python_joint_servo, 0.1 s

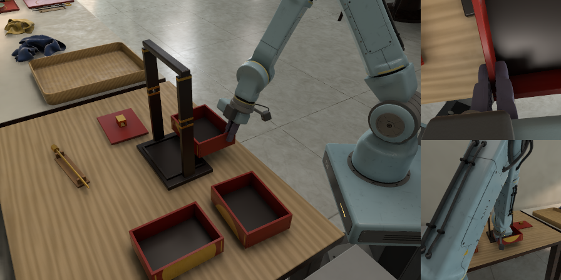R joints 40 29 32 132 14 8 -64, 486 -43 80, 33 22 -92, 56 -83 0, 5. Torso joints 480. Base. Camera 511 754 676, 3 -79 -61, -100 -4 0
arm.servo_j([0.692, 0.512, 0.565, 2.296, 0.238, 0.132, -1.123])
arm.gripper.move(0.005)
torso.move(0.480)
base.move(0.000, 0.000, 0.000)

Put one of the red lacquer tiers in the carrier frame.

arm.servo_j([0.690, 0.513, 0.577, 2.305, 0.243, 0.113, -1.117])
arm.gripper.move(0.000)
